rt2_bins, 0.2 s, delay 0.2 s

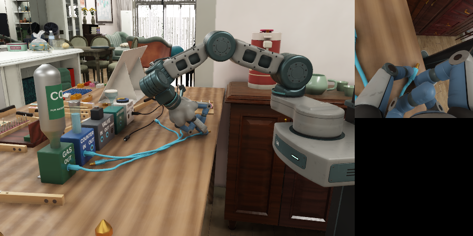R 374 -191 19, -66 -25 -71, -33 94 -2, 9, tips 0 -14 158, 21 0 125, 0 14 158, 23 0 99. Base. Camera 616 820 380, -14 -95 -29, -99 15 0

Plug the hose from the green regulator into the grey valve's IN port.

0 128 128 128 128 128 128 249 128 128 128 128 128 128 128 129 129 128 128 128 128 128 128
